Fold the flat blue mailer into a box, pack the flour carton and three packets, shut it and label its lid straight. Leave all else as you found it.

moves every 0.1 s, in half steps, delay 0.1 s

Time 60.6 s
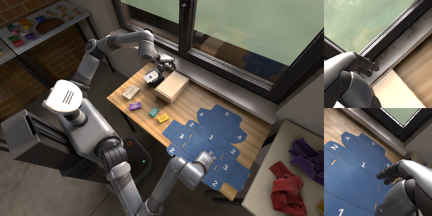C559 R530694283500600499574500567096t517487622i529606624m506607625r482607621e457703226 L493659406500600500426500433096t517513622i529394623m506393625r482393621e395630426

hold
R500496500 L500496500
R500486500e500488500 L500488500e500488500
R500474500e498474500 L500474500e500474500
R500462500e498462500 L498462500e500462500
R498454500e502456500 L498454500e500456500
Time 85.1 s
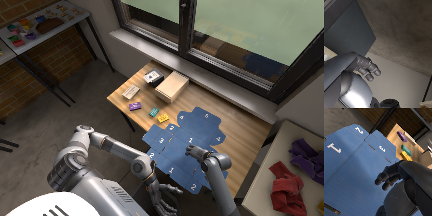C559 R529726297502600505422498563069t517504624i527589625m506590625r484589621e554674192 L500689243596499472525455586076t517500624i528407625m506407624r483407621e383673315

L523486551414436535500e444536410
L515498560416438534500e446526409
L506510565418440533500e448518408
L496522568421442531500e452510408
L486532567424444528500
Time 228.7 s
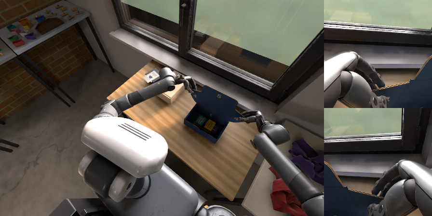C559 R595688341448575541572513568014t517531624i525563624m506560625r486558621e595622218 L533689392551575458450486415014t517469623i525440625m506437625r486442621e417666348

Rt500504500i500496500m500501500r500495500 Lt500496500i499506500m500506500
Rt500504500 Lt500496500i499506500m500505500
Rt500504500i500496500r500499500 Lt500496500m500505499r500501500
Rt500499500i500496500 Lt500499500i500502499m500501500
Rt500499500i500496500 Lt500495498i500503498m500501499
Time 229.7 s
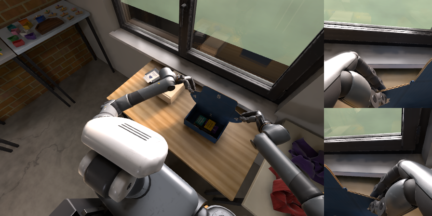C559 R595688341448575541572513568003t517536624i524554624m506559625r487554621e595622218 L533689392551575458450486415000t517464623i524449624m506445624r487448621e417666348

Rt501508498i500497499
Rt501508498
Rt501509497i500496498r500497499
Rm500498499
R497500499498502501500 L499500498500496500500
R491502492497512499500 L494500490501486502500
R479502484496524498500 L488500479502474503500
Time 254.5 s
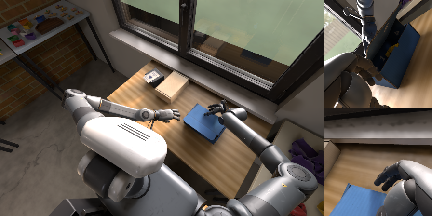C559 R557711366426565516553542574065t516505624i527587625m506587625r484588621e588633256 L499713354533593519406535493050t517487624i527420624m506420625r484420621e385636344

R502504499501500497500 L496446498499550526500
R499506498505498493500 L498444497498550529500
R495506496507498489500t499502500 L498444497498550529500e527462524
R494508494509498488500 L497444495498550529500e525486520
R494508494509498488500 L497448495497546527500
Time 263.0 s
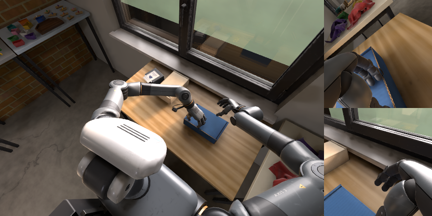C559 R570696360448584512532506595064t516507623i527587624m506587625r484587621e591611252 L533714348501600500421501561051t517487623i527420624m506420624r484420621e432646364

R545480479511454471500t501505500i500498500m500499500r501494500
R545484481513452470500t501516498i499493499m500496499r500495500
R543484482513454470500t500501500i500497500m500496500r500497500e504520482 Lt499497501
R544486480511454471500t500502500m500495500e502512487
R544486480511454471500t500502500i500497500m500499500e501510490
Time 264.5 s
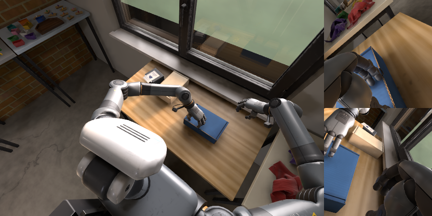C559 R596686346494599509442489581040t517519623i526575624m506575625r485575621e594623240 L533714348501600500421501561051t517487624i527420625m506420624r484420621e432646364

R503504505
Lm500501501
hold
Li500500499
hold
L498514501t499495500i500503500m500504500r500503500
L497486502t500491500i499509500m500506500r500505500
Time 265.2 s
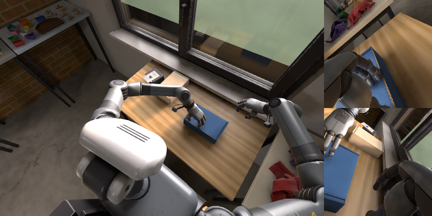C559 R597686346494599509442489581040t517519623i526575624m506575625r485575621e594623241 L533714348502600500421501561051t517487624i527420625m506420625r484420621e432646364

L489460509t500489500i499507500
L466452533t500495500i499506500m500506500r500505500
L436466562t500500499i500501500m500502500r501506500
L421480575t500496499i500504499m500502499
L419488581t500498500i500502500m500502500r500502500
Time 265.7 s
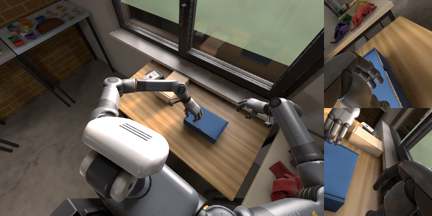C559 R597687347494599509442489581040t517519623i526575624m506575625r485575621e594623241 L526706355502600499421502561034t517478624i526428625m506427625r485427621e424641364

R501502502 L420492582t500498500i500502500m500502500
L420492582500496500500t501494499i500504500m500503500
L419494580499482494500t500501500i500499500m500501500
L419498580498466485500t500501500i500499500
L417500581501460481500
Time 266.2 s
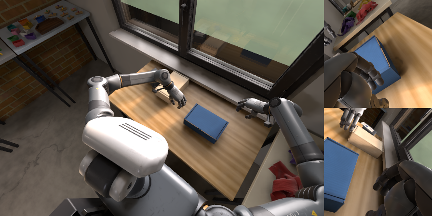C559 R597687347494599509442489581040t517519623i526575624m506575625r485575621e594623241 L504703377504600499418504557026t517474623i525432624m506430625r485429621e408635361

L417502581501458481500
L419502580501458481500
L419502580501458481500
L417502581501458481500
L419504580499458482500
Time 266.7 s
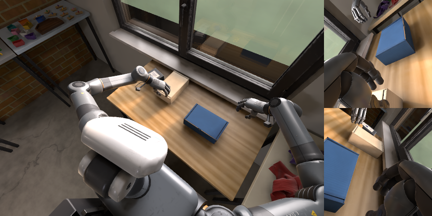C559 R597687347494599509442489581040t517519623i526575624m506575625r485575621e594623241 L482703400522597504405521522029t517476623i526430625m506430625r485429621e390632350

L419504580499458482500
L419502580501458481500
L421502579501458481500
L421502579501456481500
L421504579501458481500
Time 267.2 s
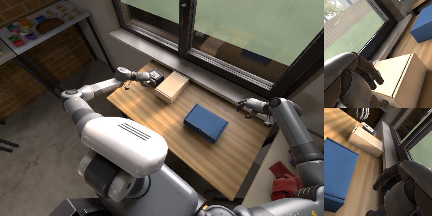C559 R597687347494599509442489581040t517519623i526575624m506575625r485575621e594623241 L461703422535592515409538485029t517476623i526430625m506430625r485429621e383636342

L421504579501458481500
L424502580501458481500
L430502575500460484500
L458502547500476488500
hold
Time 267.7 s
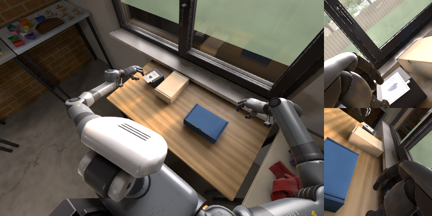C559 R597687347494599509442489581040t517519623i526575624m506575625r485575621e594623241 L439703444542585530429552452029t517476623i526430625m506430625r485429621e384646339

L503498501500498500500
hold
hold
hold
hold
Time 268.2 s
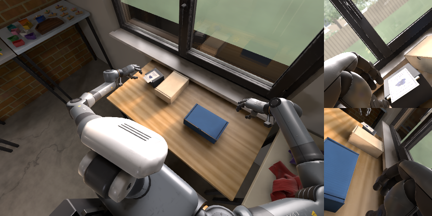C559 R597687347494599509442489581040t517519623i526575624m506575625r485575621e594623241 L438703446543585532432553449029t517476623i526430625m506430625r485429621e385647339

L516524491512500484500m500501500r500502500
L529546481525500467500t500495499i500503499m500502499
L533558477528500461500t500500501i500501500m500501500r500502500
L533552481528500464500t500495500i500503500m500501500
L532538491518500476500t501492498i500505499m500503499
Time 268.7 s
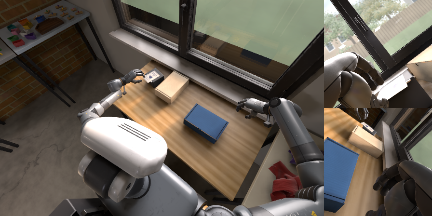C559 R597687347494599509442489581040t517519623i526575624m506575625r485575621e594623241 L444711443560567544446574460026t517474623i525432624m506431624r485431621e392662335

L528522505509500488500t500501500i500500501m500501500
L525508511t500503501i500498501
L520504511t499502502i500500501m500501501r500503500
L512502509t500497501i499506500m500504501r500505500
Lt500494500m500505500r500505500
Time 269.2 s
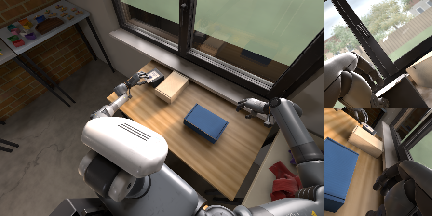C559 R597687347494599509442489581040t517519623i526575624m506575625r485575621e594623241 L450716444565558548453581465023t517473624i525433625m506433625r486433621e404670337

L500500500t500493500i499506500m500506500r500505500
Lt500494500i499506500m500506500r500505500
Lt500494500i499506500m500505500r500505500
Lt500494499i499507499m500506499r500505500
Lt500494499i499506499m500506499r500505500
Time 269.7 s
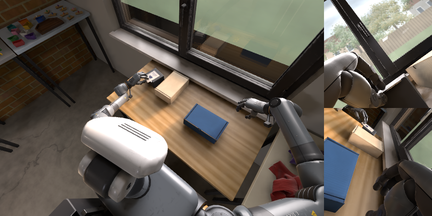C559 R597687347494599509442489581040t517519623i526575624m506575625r485575621e594623241 L451716445565559548453581465005t517464624i524443625m506442625r486441621e404670338

Lt500498500i500502500m500505500r500505500
Lt500497499i500503499m500500499r501507500
Lt501491497i500506498m500501499
Lt502486495i499508497m500502498r500503499
Lm500503498r500504498
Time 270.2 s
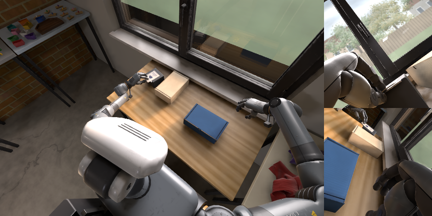C559 R597687347494599509442489581040t517519623i526575624m506575625r485575621e594623241 L451715445565558548453581466000t517462624i524445625m506444624r487447622e404670338

Li499509496m500504498
Lr500504498
Lm500503499
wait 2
Le509510495
Le518516492
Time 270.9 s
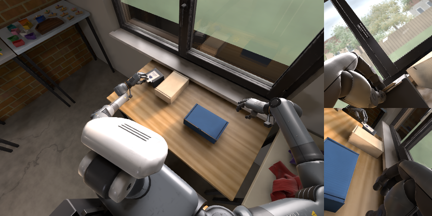C559 R597687347494599509442489581040t517519623i526575624m506575625r485575621e594623241 L451715445565558548453581466000t517460623i524446625m506445624r487447621e404670338

Le524518493
Le525516495
Le525514495
Le524514498
L496498498
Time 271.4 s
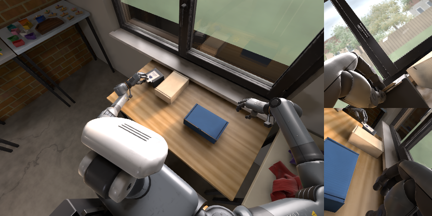C559 R597687347494599509442489581040t517519623i526575624m506575625r485575621e594623241 L451715445565558548453581466000t517460623i524446625m506445624r487447621e410674336

L493488495
L488474491
L481462488
L480448486e464500470
L479436484i499507498r500500501
